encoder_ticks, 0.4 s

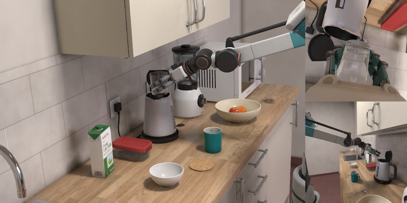R joints -9 2 107 -11 32 13, 724 82 278, 86 3 -52, -3 100 0, 74. Torso joints 10. Camera -194 1740 815, 48 -82 -31, -87 -48 -6
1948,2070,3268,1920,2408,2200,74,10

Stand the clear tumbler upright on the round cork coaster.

1864,1985,3310,1798,2432,2346,66,10
